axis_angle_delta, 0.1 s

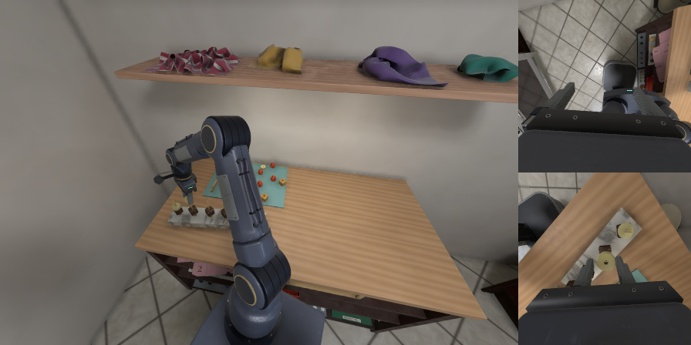R 498 -367 971, 6 13 -99, 93 -38 0, 41. L 370 246 1285, 0 0 -100, 0 -100 0, 110. Base. Head -64 43. Camera 9 -75 1576, 32 -65 -69, -90 -44 0

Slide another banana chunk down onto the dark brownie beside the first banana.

right position: 0.1 0.1 1.1; rotation: -0.92 0.40 0.00 6.5
left position: 0.0 0.0 0.0
base: 0.0 0.0 0.0
